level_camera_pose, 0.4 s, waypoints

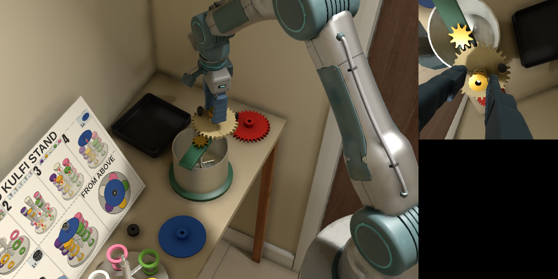R 10 1053 1000, 0 100 0, -34 0 94, 36. Camera 1234, 0 76 65, 100 0 0
R502763500500600500466500594036

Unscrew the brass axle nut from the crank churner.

R506764500500600500556500583036
